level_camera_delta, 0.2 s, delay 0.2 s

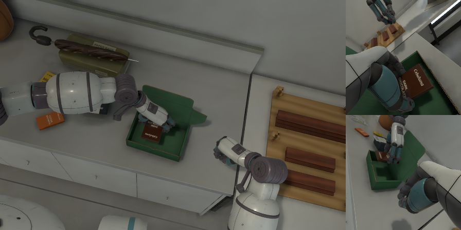R 289 1141 373, -7 99 11, -55 -13 82, 0, tips 20 50 153, 30 64 155, 6 63 154. L 42 1210 520, 5 100 7, -96 3 28, 69, tips 22 -10 153, 29 -99 155, 6 -100 154. Base. Camera 1342, 8 90 42, 100 -9 0

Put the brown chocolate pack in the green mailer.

R500500500t501502500i500498500m500500500 L519556500500501500485t502477498i500516498m500505499 B500500500
